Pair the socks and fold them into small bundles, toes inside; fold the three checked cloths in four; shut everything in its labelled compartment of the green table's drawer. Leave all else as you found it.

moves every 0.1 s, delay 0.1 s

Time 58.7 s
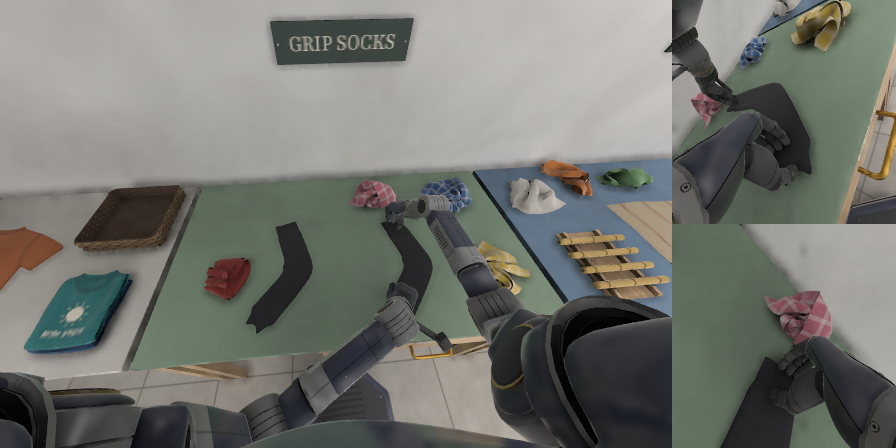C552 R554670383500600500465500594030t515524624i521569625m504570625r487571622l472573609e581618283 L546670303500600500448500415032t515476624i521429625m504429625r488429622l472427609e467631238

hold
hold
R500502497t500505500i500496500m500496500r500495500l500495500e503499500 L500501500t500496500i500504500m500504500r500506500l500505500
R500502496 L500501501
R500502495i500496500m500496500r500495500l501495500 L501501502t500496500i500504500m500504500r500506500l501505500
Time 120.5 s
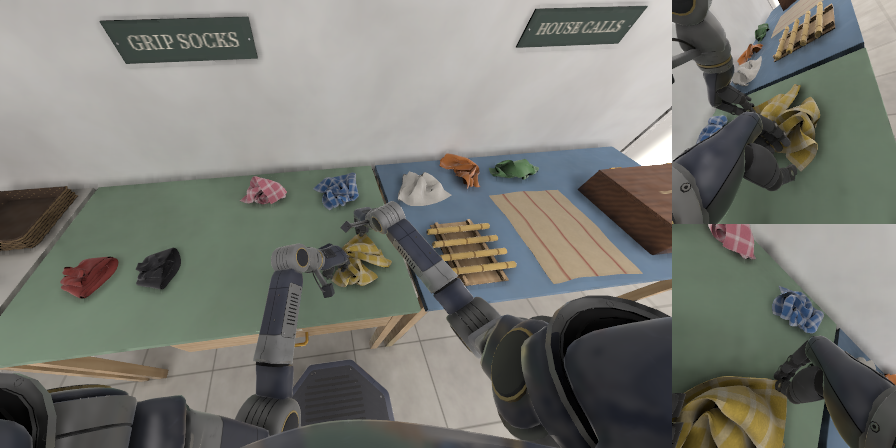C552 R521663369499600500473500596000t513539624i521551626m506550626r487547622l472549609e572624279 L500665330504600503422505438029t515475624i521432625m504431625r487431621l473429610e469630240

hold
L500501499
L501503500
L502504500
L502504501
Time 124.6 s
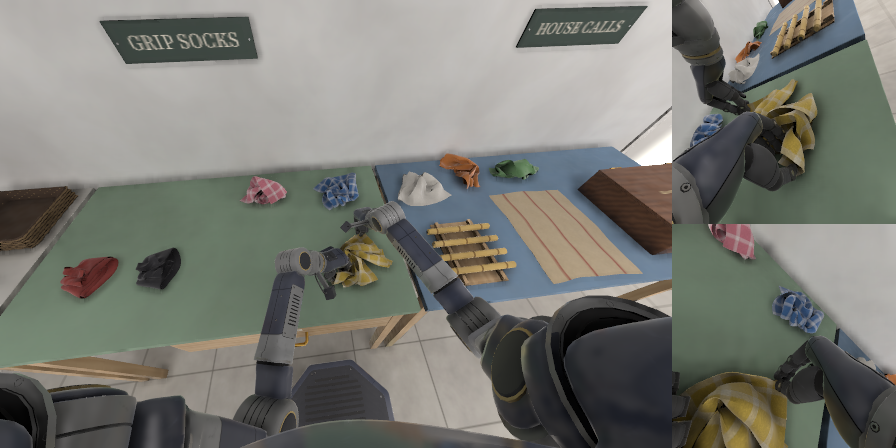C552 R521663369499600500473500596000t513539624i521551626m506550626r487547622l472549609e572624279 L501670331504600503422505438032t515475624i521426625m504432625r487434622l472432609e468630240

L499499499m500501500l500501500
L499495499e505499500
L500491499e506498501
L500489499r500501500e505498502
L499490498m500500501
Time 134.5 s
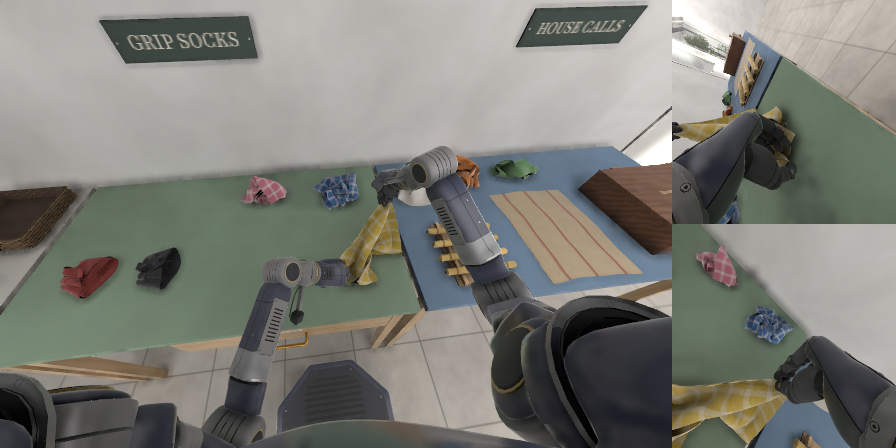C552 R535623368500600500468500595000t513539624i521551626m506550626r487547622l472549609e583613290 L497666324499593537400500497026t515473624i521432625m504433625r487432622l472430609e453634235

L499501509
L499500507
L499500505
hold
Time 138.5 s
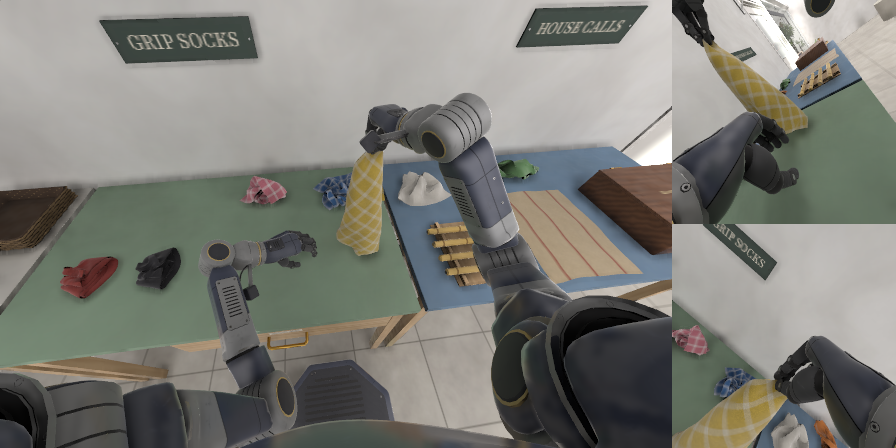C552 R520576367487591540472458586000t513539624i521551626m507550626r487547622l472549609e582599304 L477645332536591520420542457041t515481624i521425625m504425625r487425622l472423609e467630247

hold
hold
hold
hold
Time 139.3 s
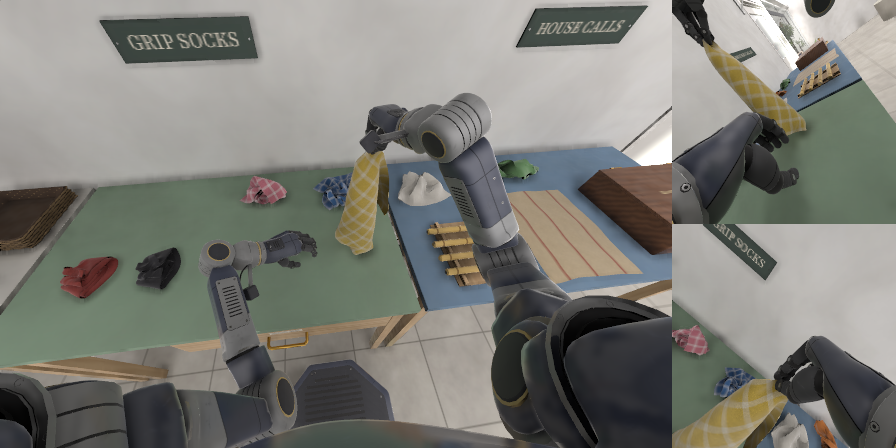C552 R520576367487591540472458586000t513539624i521551626m507550626r487547622l472549609e582599304 L477645332536591520420542457041t515481624i521425625m504425625r487425622l472423609e467630247

L500500499500500499500
hold
hold
hold
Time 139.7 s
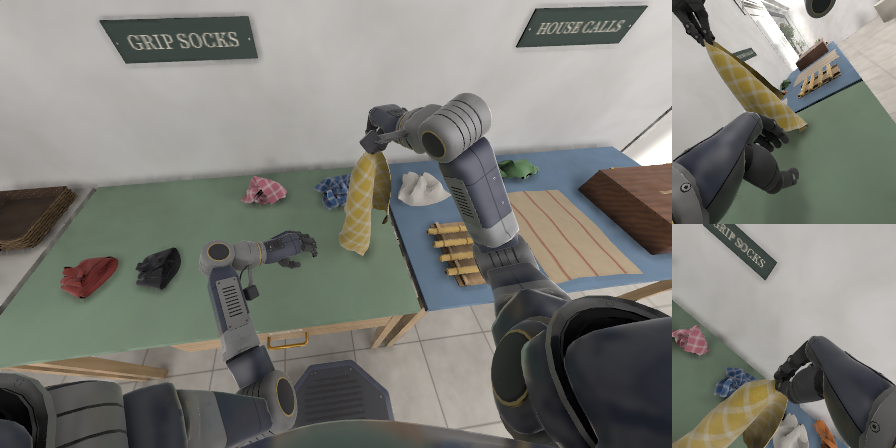C552 R520576367487591540472458586000t513539624i521551626m507550626r487547622l472549609e582599304 L477645332537591520420542457041t515481624i521425625m504425625r487425622l472423609e467630248

hold
hold
hold
hold
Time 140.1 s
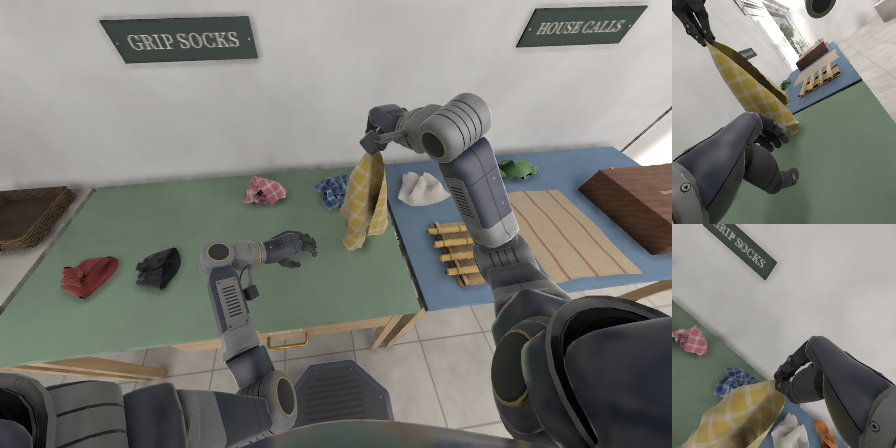C552 R520576367487591540472458586000t513539624i521551626m507550626r487547622l472549609e582599304 L477645332537591520420542457041t515481624i521425625m504425625r487425622l472423609e467630248

hold
hold
hold
hold
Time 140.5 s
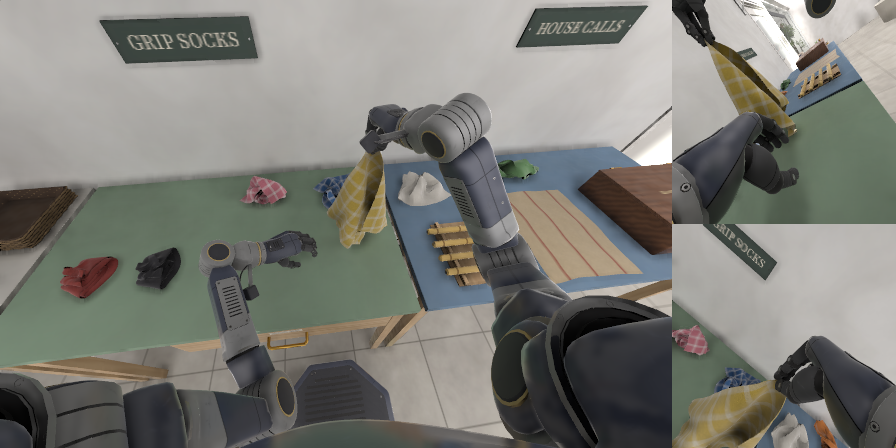C552 R520576367487591540472458586000t513539624i521551626m507550626r487547622l472549609e582599304 L477645332537591520420542457041t515481624i521425625m504425625r487425622l472423609e467630248

hold
hold
hold
hold
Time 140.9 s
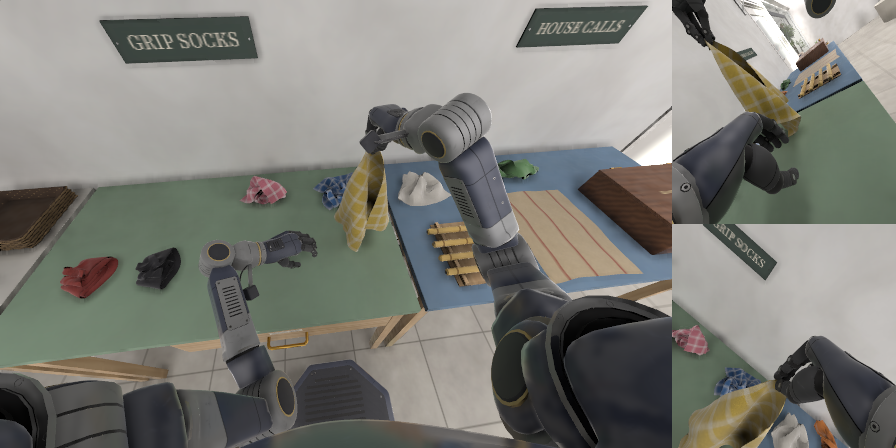C552 R520576367487591540472458586000t513539624i521551626m507550626r487547622l472549609e582599304 L477645332537591520420542457041t515481624i521425625m504425625r487425622l472423609e467630248

hold
hold
hold
hold
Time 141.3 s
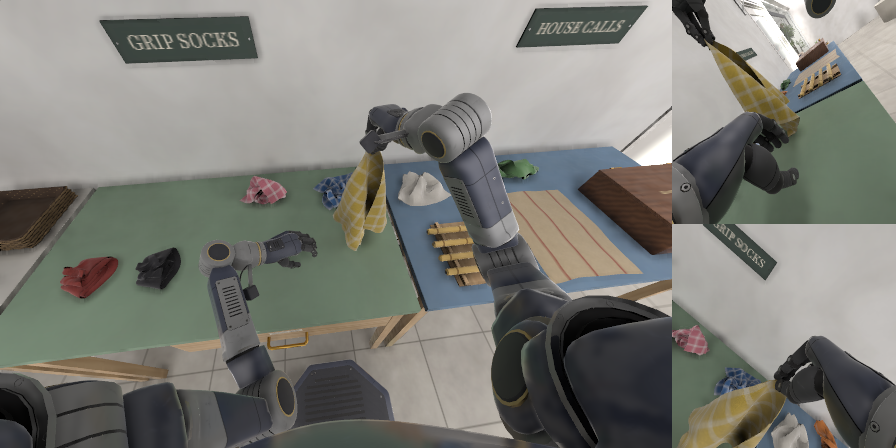C552 R520576367487591540472458586000t513539624i521551626m507550626r487547622l472549609e582599304 L477645332537591520420542457041t515481624i521425625m504425625r487425622l472423609e467630248

hold
hold
hold
hold
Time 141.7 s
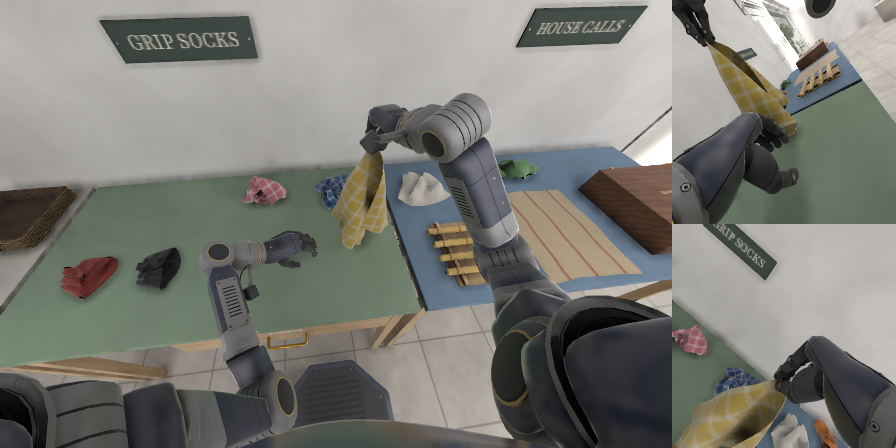C552 R520576367487591540472458586000t513539624i521551626m507550626r487547622l472549609e582599304 L477645332537591520420542457041t515481624i521425625m504425625r487425622l472423609e467630248

hold
hold
hold
hold
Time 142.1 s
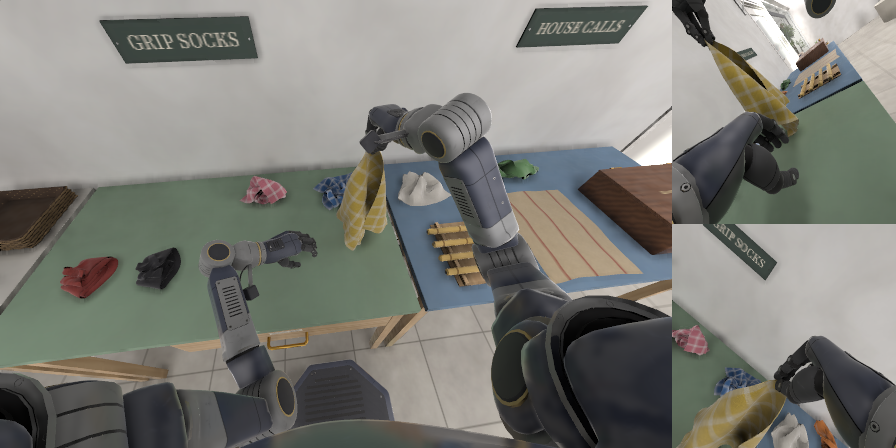C552 R520576367487591540472458586000t513539624i521551626m507550626r487547622l472549609e582599304 L477645332537591520420542457041t515481624i521425625m504425625r487425622l472423609e467630248

hold
hold
hold
hold
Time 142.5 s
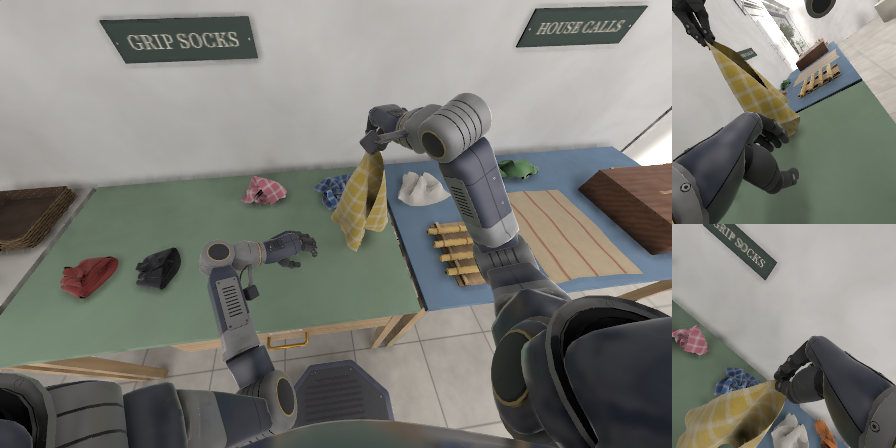C552 R520576367487591540472458586000t513539624i521551626m507550626r487547622l472549609e582599304 L477645332537591520420542457041t515481624i521425625m504425625r487425622l472423609e467630248

hold
hold
hold
hold
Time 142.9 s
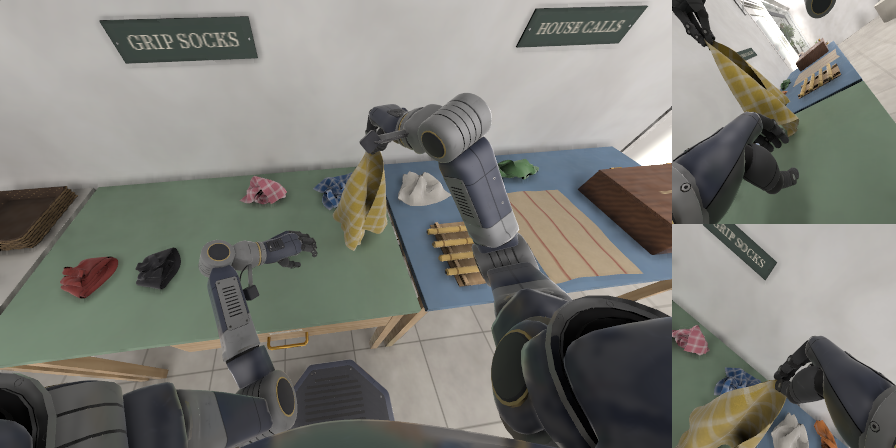C552 R520576367487591540472458586000t513539624i521551626m507550626r487547622l472549609e582599304 L477645332537591520420542457041t515481624i521425625m504425625r487425622l472423609e467630248

hold
hold
hold
hold
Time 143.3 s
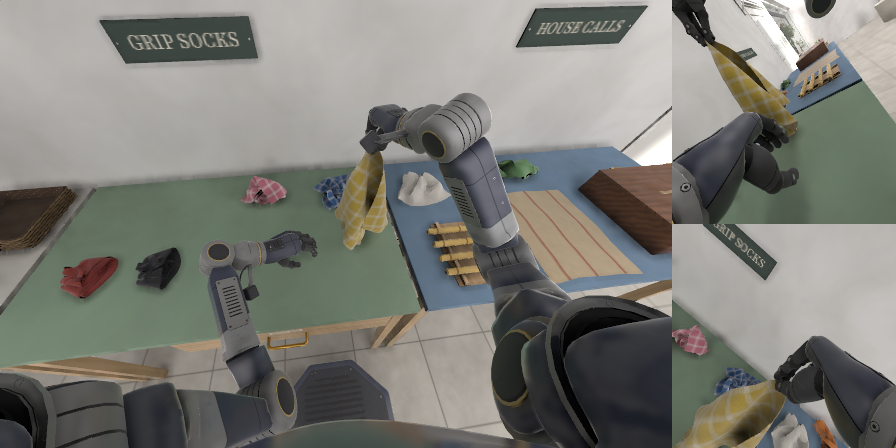C552 R520576367487591540472458586000t513539624i521551626m507550626r487547622l472549609e582599304 L477645332537591520420542457041t515481624i521425625m504425625r487425622l472423609e467630248

hold
hold
hold
hold
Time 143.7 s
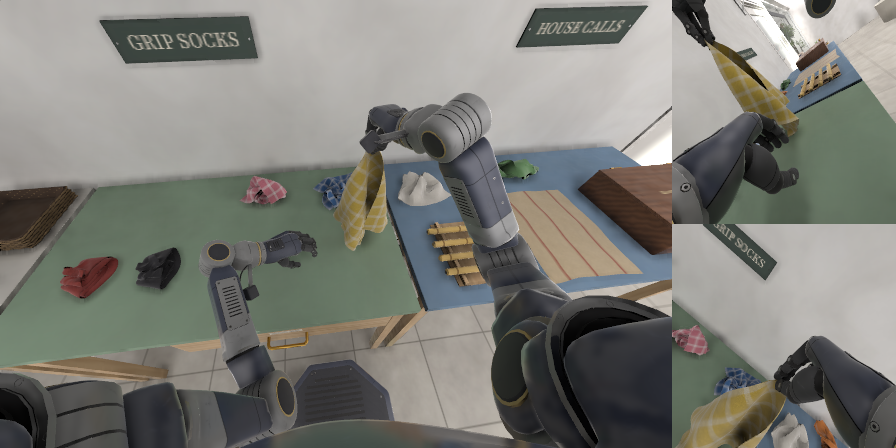C552 R520576367487591540472458586000t513539624i521551626m507550626r487547622l472549609e582599304 L477645332537591520420542457041t515481624i521425625m504425625r487425622l472423609e467630248

hold
hold
hold
R500499499500498500500
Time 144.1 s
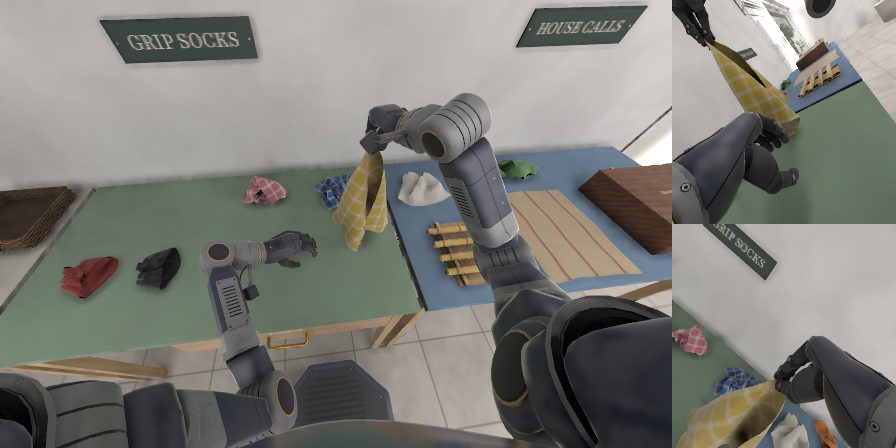C552 R520576367487591540472458586000t513539624i521551626m507550626r487547622l472549609e582599304 L477645332537591520420542457041t515481624i521425625m504425625r487425622l472423609e467630248

R500499499500495500500
R500499499500493500500
R500499499500492499500
R501498499500491499500
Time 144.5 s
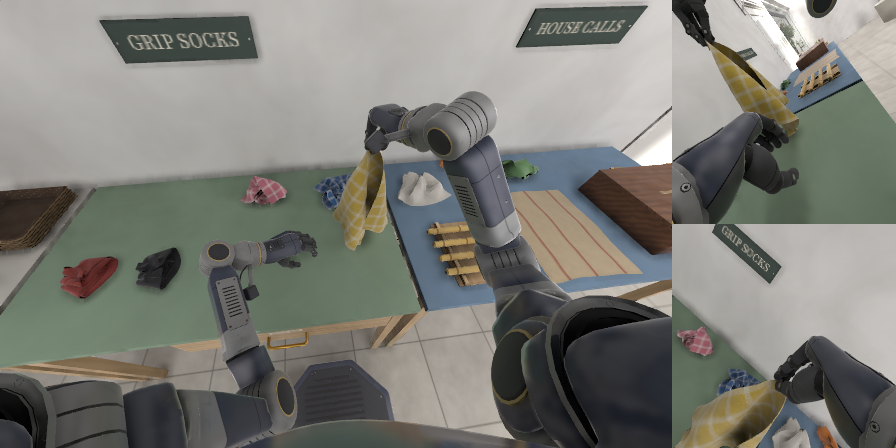C552 R520576367484591539466458584000t513539624i521551626m507550626r487547622l472549609e583600303 L477645332537591520420542457041t515481624i521425625m504425625r487425622l472423609e467630248

R500498499500490500500
R500499499500490500500
R500499499499490499500
R500499499499490499500
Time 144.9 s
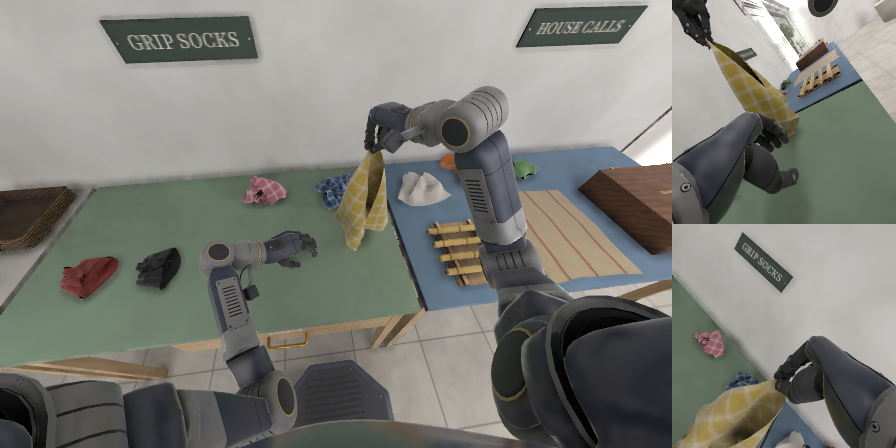C552 R520575367479591536454459578000t513539624i521551626m507550626r487547622l472549609e585600302 L477645332537591520420542457041t515481624i521425625m504425625r487425622l472423609e467630248

R500498499500490500500
R500498499500490500500
R500499499500490499500
R500499500500490499500
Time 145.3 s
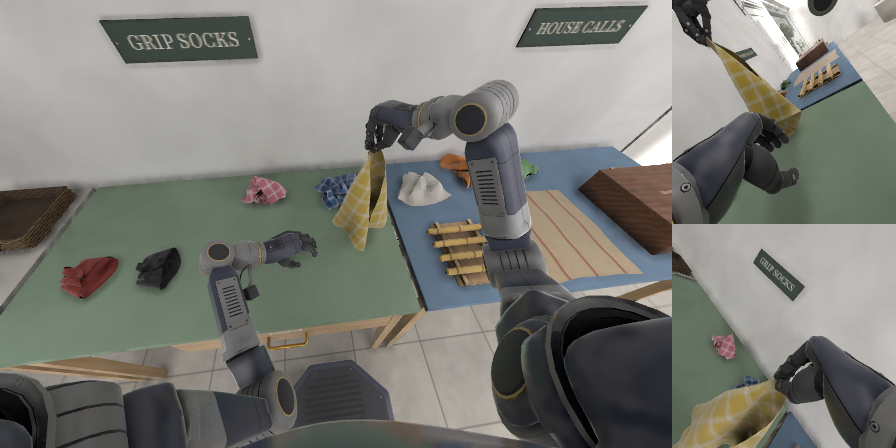C552 R520575367475592531442460571000t513539624i521551626m507550626r487547622l472549609e586599302 L477645332537591520420542457041t515481624i521425625m504425625r487425622l472423609e467630248

R500499500499490500500
R499499499499490500500
R499499499500490499500e503494502
R500499499500490499500
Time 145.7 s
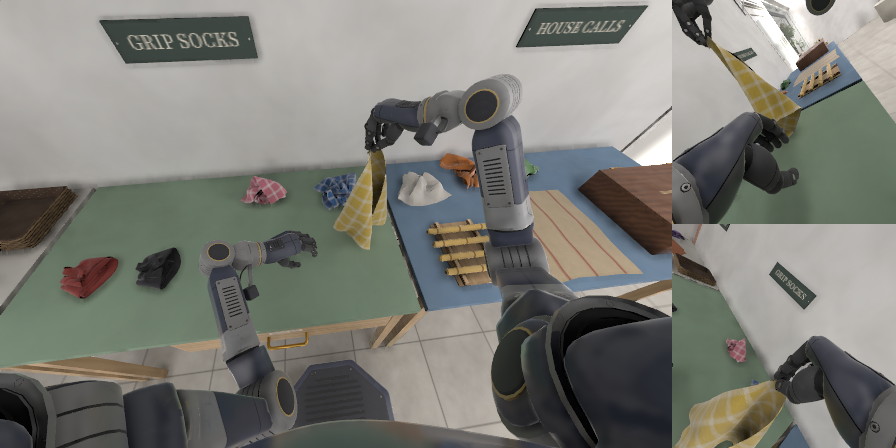C552 R520575367471592526431461561000t513539624i521551626m507550626r487547622l472549609e586598302 L477645332537591520420542457041t515481624i521425625m504425625r487425622l472423609e467630247

R500498499499490499500
R499499499499490499500
R499499499500490499500
R500498499500491500500
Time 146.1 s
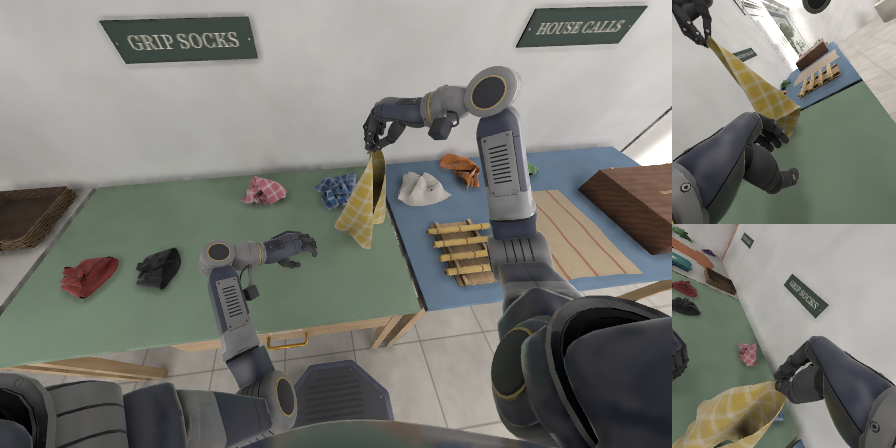C552 R520575367469593521422463550000t513539624i521551626m507550626r487547622l472549609e586595304 L477645332537591520420542457041t515481624i521425625m504425625r487425622l472423609e467630247

R500499499500491500500
R499499499499490499500
R499499500499490499500
R500499500500490499500
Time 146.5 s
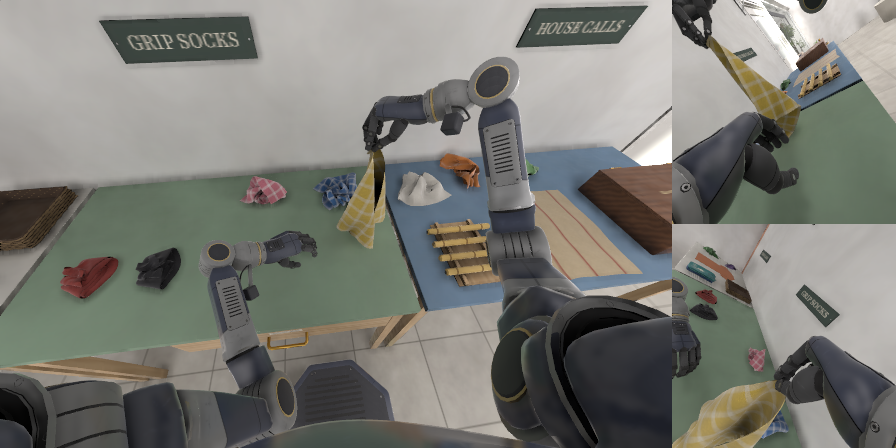C552 R520575367467593516415463538000t513539624i521551626m507550626r487547622l472549609e585593306 L477645332537591520420542457041t515481624i521425625m504425625r487425622l472423609e467630247

R500499499500490499500
R499498499500490499500
R499498499499490500500
R499499499499491500500
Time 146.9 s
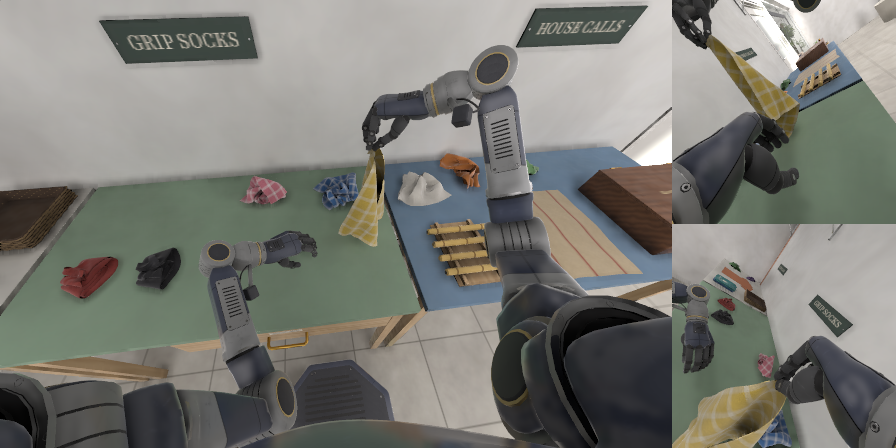C552 R520575367466594510410465525000t513539624i521550626m507550626r487547622l472549609e584590309 L477645332537591520420542457041t515481624i521425625m504425625r487425622l472423609e467630247

R499499499500491499500
R500499499500492499500
R499499499500495499500
R499499499500498500500
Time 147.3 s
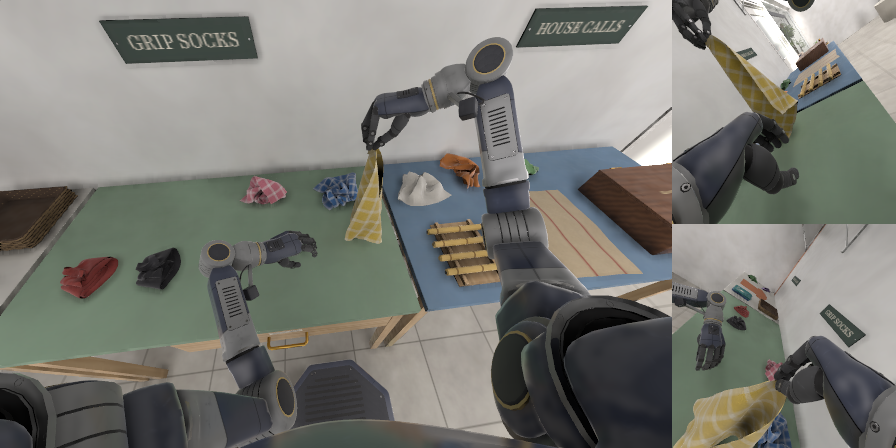C552 R521574367466594505407465513000t513539624i521550626m507551626r487547622l472549609e582587311 L477645332537591520420542457041t515481624i521425625m504425625r487425622l472423609e467630247

R499499498500499500500
hold
hold
hold
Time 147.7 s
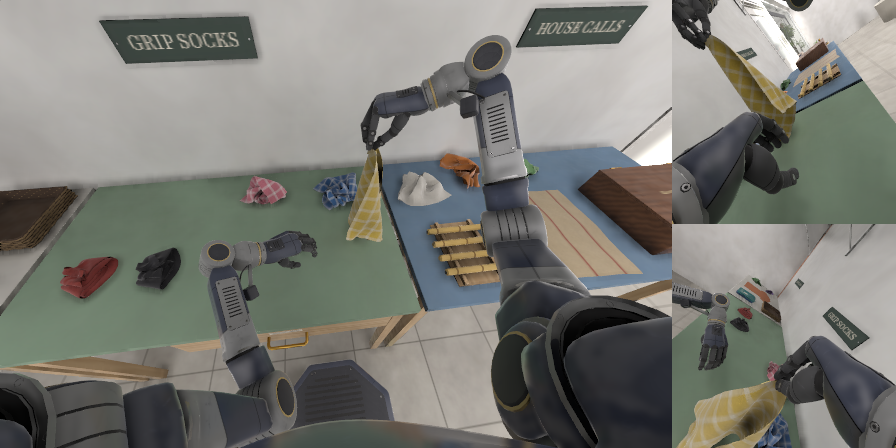C552 R520574367466594504407465511000t513539624i521550626m507551626r487547622l472549609e582586312 L477645332537591520420542457041t515481624i521425625m504425625r487425622l472423609e467630247

hold
R500499499
hold
hold
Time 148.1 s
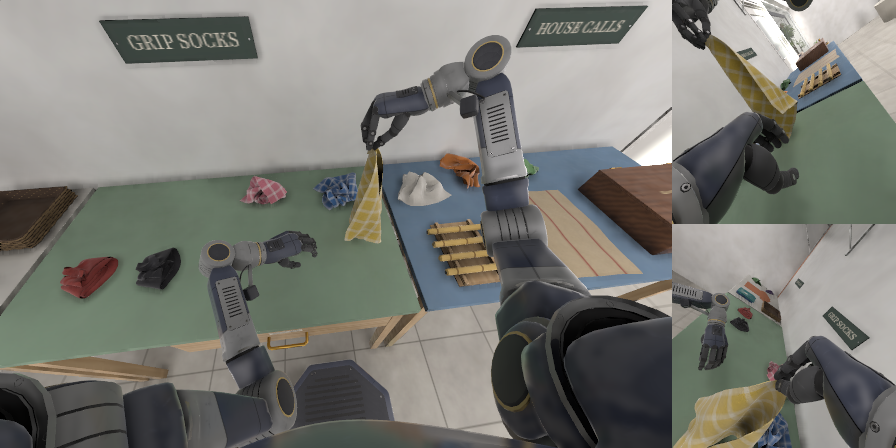C552 R520574367466594504407466511000t513539624i521550626m507551626r487547622l472549609e582586312 L477645332537591520420542457041t515481624i521425625m504425625r487425622l472423609e467630247

hold
hold
hold
hold
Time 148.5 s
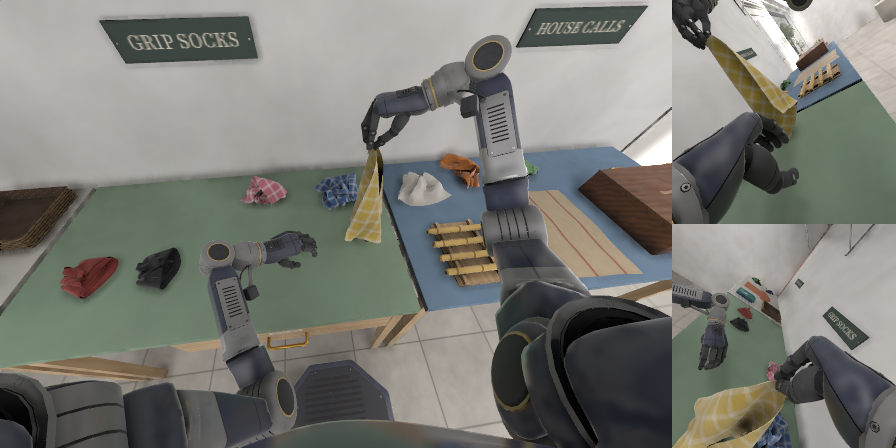C552 R520574367466594504407466511000t513539624i521550626m507551626r487547622l472549609e582586312 L477645332537591520420542457041t515481624i521425625m504425625r487425622l472423609e467630247

hold
hold
hold
hold
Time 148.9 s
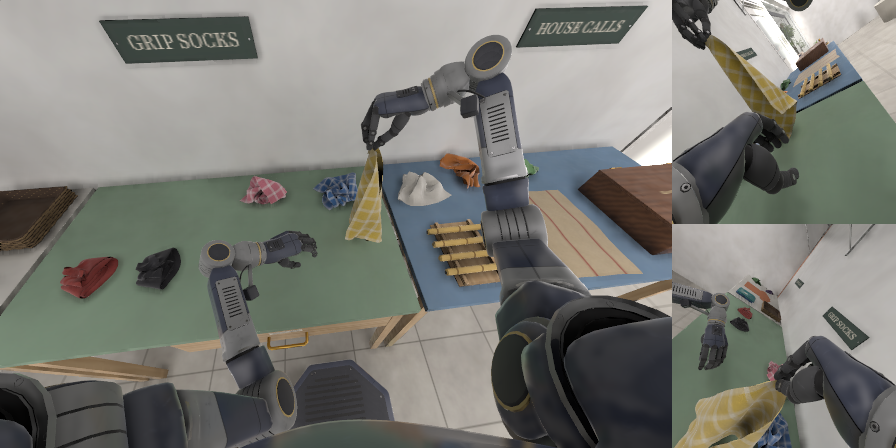C552 R520574367466594504407466511000t513539624i521550626m507551626r487547622l472549609e582586312 L477645332537591520420542457041t515481624i521425625m504425625r487425622l472423609e467630247

hold
hold
hold
hold
hold
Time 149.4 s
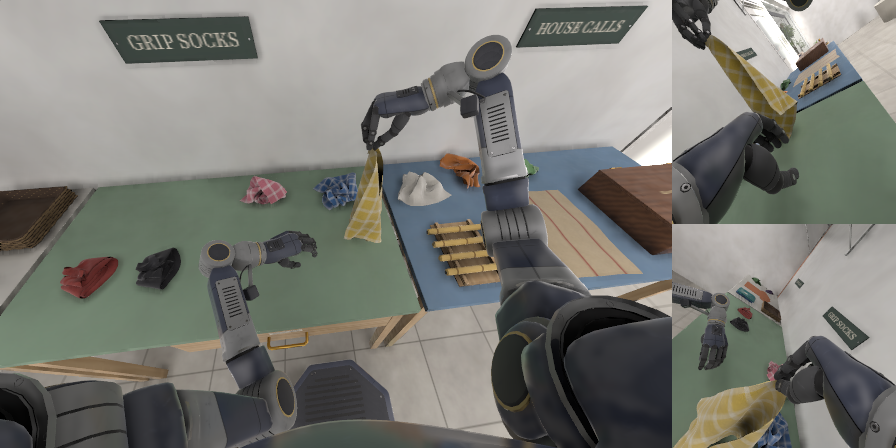C552 R520574367466594504407466511000t513539624i521550626m507551626r487547622l472549609e582586312 L477645332537591520420542457041t515481624i521425625m504425625r487425622l472423609e467630247

hold
L499496500498498498500t500499500l500501500
L499493501496496495500t500495500i500503500m500501500
L499491503494493493500t500500501i500501500
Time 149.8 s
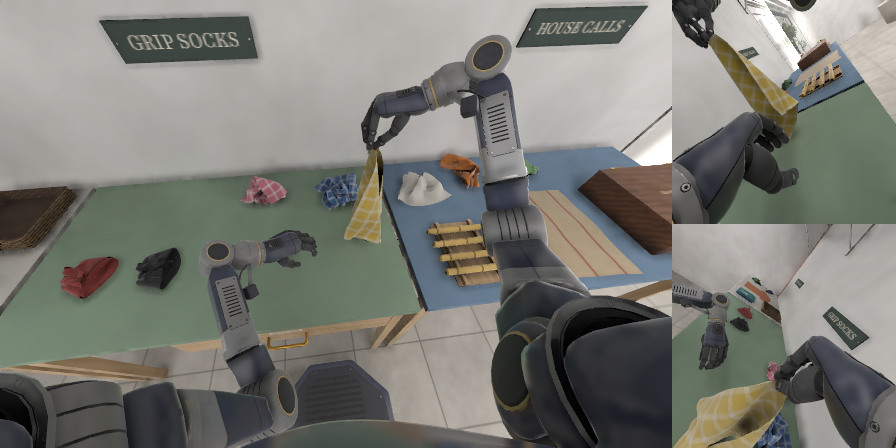C552 R520574367466594504407466511000t513539624i521550626m507551626r487547622l472549609e582586312 L477644332539590519422543454041t515480624i521425625m504425625r487425622l472423609e467630248

L499490504492491491500t500497500i500502500
L499489504491490489500t500502500i500499500
L500489504491490489500e512494508
L501491504491490489500
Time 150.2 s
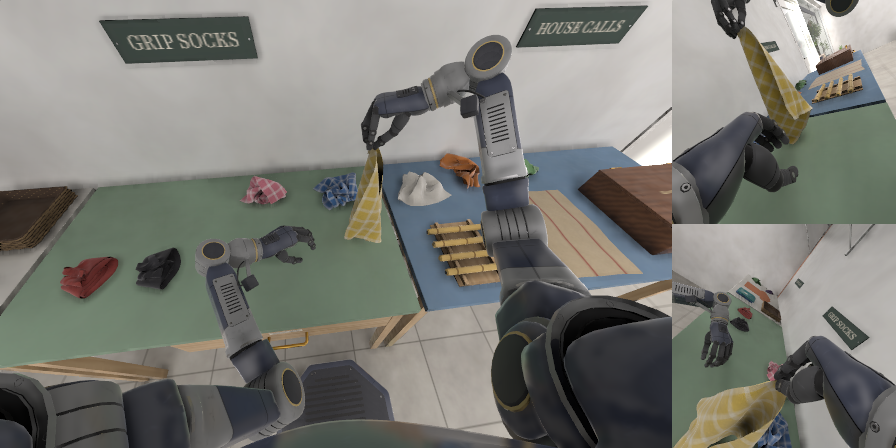C552 R520574367466594504407466511000t513539624i521550626m507551626r487547622l472549609e582586312 L477640334549586514436547439038t515479624i521427625m504426625r487425622l472423609e470629250

L502491504491490489500
L502492504491490489500
L502493504491490490500
L503494504491490490500
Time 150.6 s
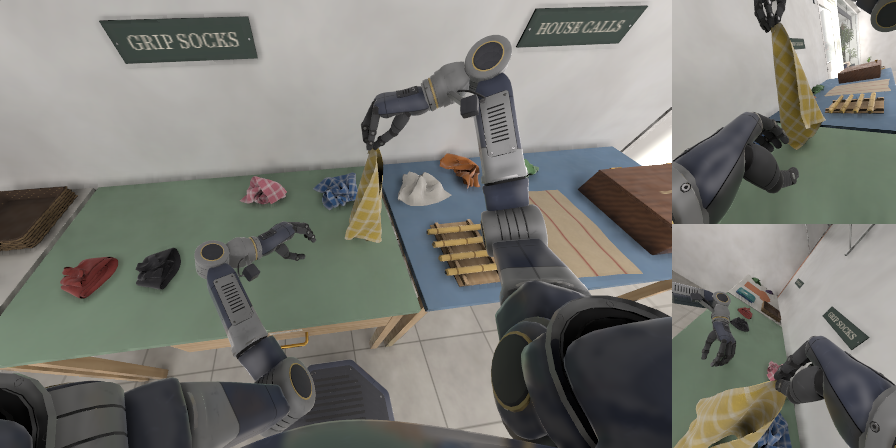C552 R520574367466594504407466511000t513539624i521550626m507551626r487547622l472549609e582586312 L478636336561578511454546424040t515480624i521426625m504426625r487425622l472423609e475626252

L503494504491490489500
L503495504490490489500
L503496504490490489500
L504497504491490490500
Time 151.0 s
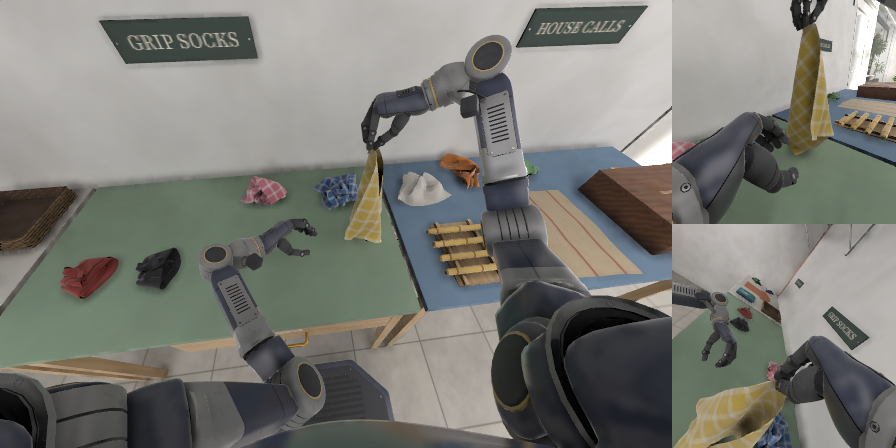C552 R520574367466594504407466511000t513539624i521550626m507551626r487547622l472549609e582586312 L480633338572569510474539412040t515480624i521426625m504426625r487425622l472423609e479624252

L505497503491489490500e517490499
L506498503491489489500
L506498503491490489500
L506499503491490490500
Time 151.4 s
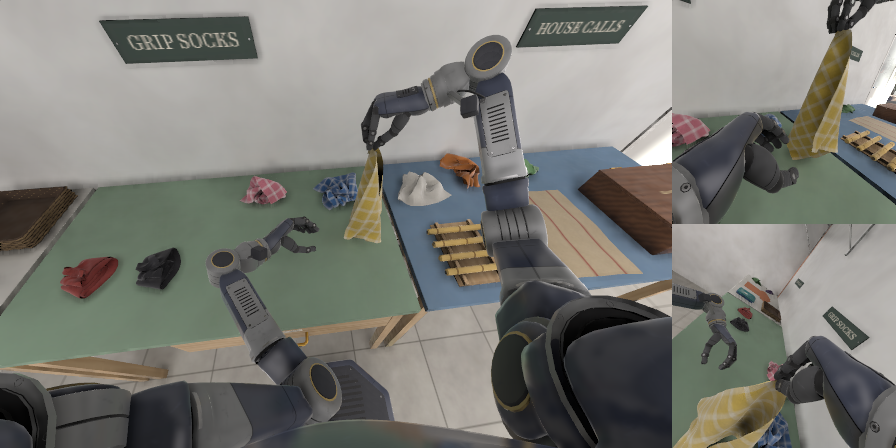C552 R520574367466594504407466511000t513539624i521550626m507551626r487547622l472549609e582586312 L483632341580558513495529404040t515480624i521426625m504426625r487425622l472423609e486620251

L506499503491490490500
L506499503491490489500
L506500503491490489500
L507500503491490490500
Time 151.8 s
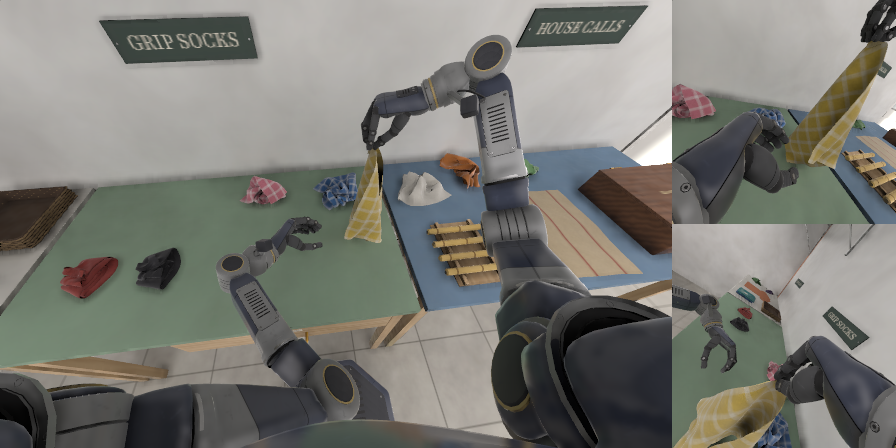C552 R520574367466594504407466511000t513539624i521550626m507551626r487547622l472549609e582586312 L487632343587547519513514402040t515480624i521426625m504426625r487425622l472423609e493615249

L507500503491491490500
L508501503494493493500
L509501503497496496500
L511502503
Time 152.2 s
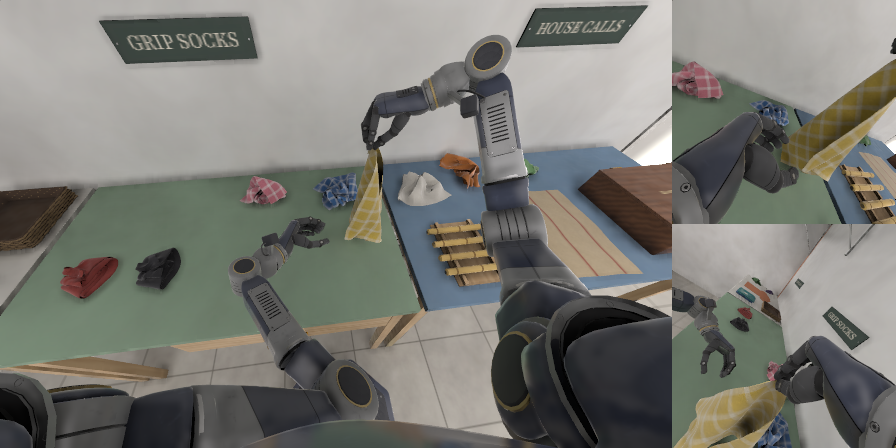C552 R520574367466594504407466511000t513539624i521550626m507551626r487547622l472549609e581586312 L490632345589538525526501404040t515480624i521426625m504426625r487425622l472423609e500609248

L513504504
L515505504
L517506504
L518507504
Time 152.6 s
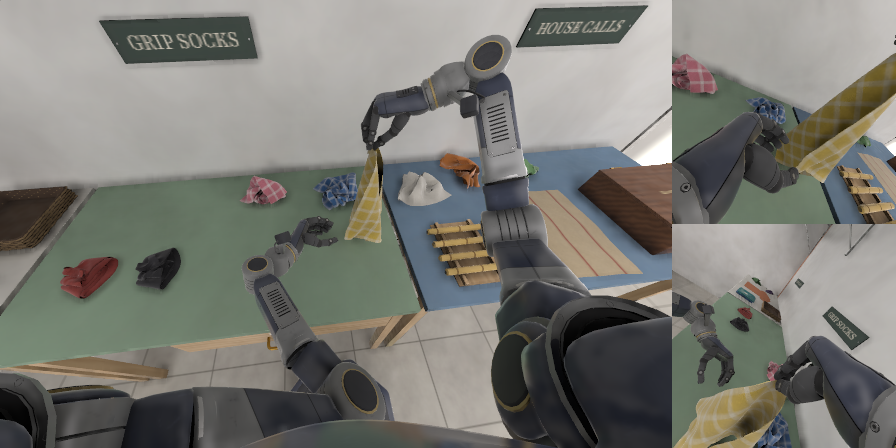C552 R520574367466594504407466511000t513539624i521550626m507551626r487547622l472549609e582586312 L497634347589537525527500404040t515480624i521426625m504426625r487425622l472423609e502607247

L519508504
L519509503
L518509503e505494500
L515507502
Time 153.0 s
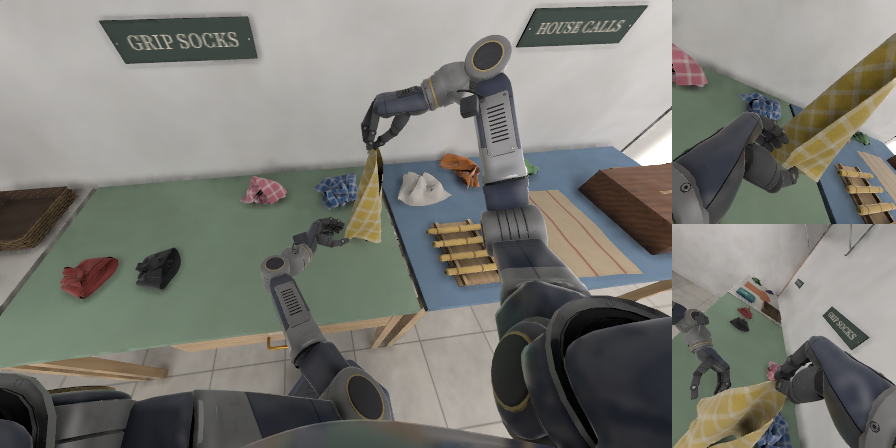C552 R520574367466594504407466511000t513539624i521550626m507551626r487547622l472549609e581586312 L505638349589537525526500404040t515480624i521426625m504426625r487425622l472423609e503606245

L510505502
L505503500
L501500499
hold
